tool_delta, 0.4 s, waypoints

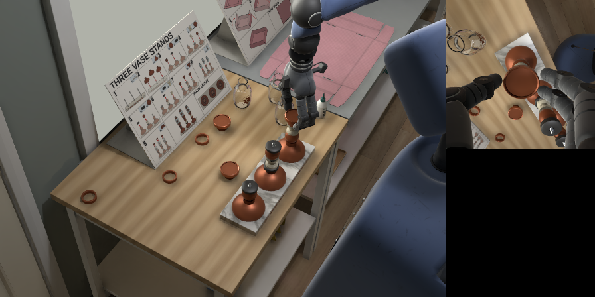R 211 1220 1234, 0 100 0, 42 -1 -91, 58, tips 0 -41 177, 15 40 178, -15 39 178. Base. Camera 1399, 0 74 67, 100 -1 0

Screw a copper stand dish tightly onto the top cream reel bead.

R500500500500500410501t500500500i500499500m500500500 B500500500
